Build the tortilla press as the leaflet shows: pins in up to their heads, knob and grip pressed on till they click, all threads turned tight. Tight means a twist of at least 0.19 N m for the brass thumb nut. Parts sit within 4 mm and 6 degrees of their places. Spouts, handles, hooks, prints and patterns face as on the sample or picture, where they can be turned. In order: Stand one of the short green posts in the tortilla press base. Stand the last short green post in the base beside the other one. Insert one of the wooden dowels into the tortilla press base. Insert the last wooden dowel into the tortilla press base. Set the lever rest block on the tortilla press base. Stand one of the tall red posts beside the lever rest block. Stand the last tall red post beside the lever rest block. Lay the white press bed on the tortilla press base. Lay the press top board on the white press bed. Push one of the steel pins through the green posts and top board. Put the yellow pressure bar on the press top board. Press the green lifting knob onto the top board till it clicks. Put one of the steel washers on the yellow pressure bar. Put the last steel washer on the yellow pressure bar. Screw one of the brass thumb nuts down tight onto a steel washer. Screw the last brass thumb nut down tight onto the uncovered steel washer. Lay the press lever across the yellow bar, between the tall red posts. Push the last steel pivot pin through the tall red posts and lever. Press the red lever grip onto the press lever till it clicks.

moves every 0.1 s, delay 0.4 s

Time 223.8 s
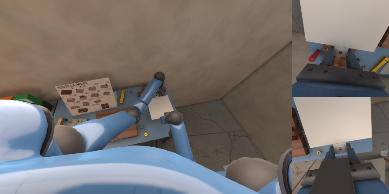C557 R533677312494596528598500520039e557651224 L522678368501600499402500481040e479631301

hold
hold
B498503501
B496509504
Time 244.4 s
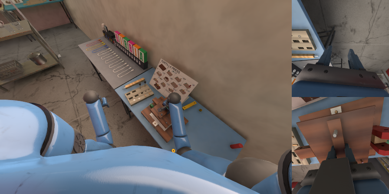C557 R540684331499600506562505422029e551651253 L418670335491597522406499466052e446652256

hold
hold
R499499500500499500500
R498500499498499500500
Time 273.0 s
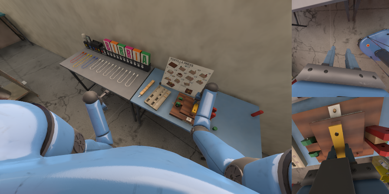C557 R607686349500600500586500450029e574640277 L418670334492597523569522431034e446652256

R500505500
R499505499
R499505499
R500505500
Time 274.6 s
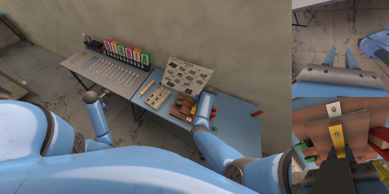C557 R608693349500600500586500450029e574640277 L418670334492597523569522431034e447652256

R500500500500500500513
hold
hold
hold
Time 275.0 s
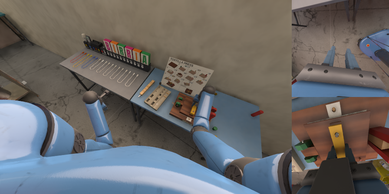C557 R607693349500600500586500450029e573640277 L418670334492597523569522431034e446652256

hold
hold
R500498499
R500487499
R501476497500500500506
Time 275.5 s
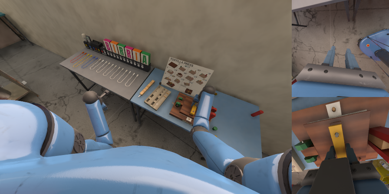C557 R607693349500600500586500450042e573640277 L418670334492597523569522431034e446652256

R502472486
R503475471500501500500
R508487459500502500500
R513498453501503500500
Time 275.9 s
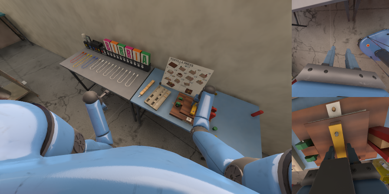C557 R607691349500600500586500450042e573640277 L418670334492597523569522431034e446652256

R519506452500503500500
R524511455498502500500
R529514460498502501500
R533516465499502500500
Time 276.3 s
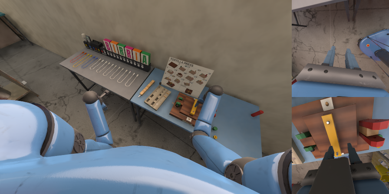C557 R609681337500600500586500448048e572644269 L418670334492597523569522431034e446652255

R537517471500502500500
R540518475500502500500
R542521481499502499500
R541524487499502499500
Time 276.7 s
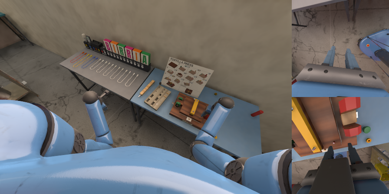C557 R620685318500600500584500445048e572648258 L418670334492597523569522431034e446652256

R531526493500502499500
R519525497500502499500
R508514499
R502503500
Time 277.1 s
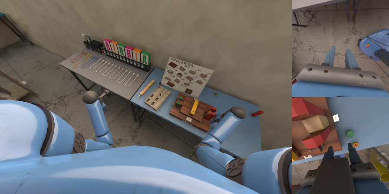C557 R637694306499600500582500443048e577647256 L418670334492597523569522431034e446652256

hold
hold
R500509501
R500518501
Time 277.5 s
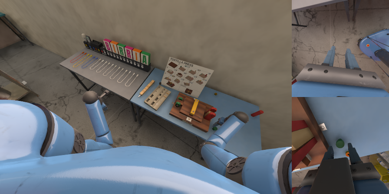C557 R647704304500600499580500441048e582645257 L418670334492597523569522431034e446652255

R500520501
R500518500
R500513500
R500508500
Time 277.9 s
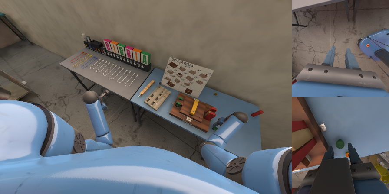C557 R647705304500600499580500441048e583645257 L418670334492597523569522431034e447652256

R500504500
R499501499
hold
R500500500500500500460
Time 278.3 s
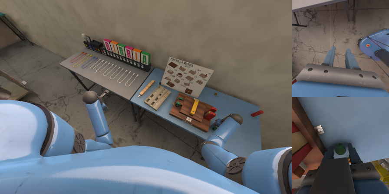C557 R647713305500600499580500441048e583645257 L418670334492597523569522431034e446652256

R500500500500500500460
R500499500500500500460
R500500500500500500460
R500500500500500500469
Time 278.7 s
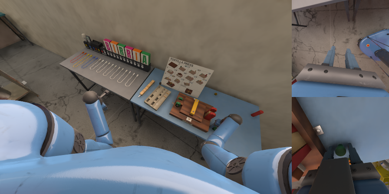C557 R647714305500600499580499440048e583645257 L418670334492597523569522431034e446652256

hold
hold
hold
hold
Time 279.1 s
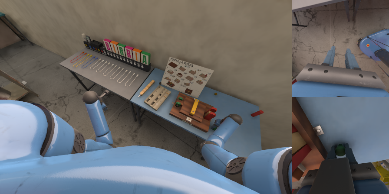C557 R647714305500600499580499440030e583645258 L418670334492597523569522431034e446652256

hold
R500494500
R499486500
R497474501500499500500
R493464503500498500500
R485461507500498500500
R478464511500498501500
R471469515500497501500
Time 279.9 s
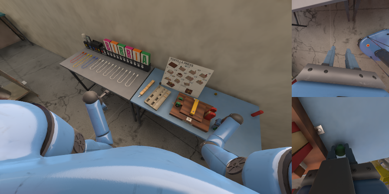C557 R647711305500600500580499441030e582645257 L418670334492597523569522431034e446652256

R466474518500497501500
R464481520500497500500
R463487523500497500500
R464494527500498501500
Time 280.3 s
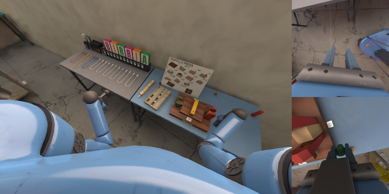C557 R641695308501600500582499443030e579646257 L418670334492597523569522431034e446652256

R467500529500498501500
R478510522500498501500
R488516514501498500500
R495512507501499500500
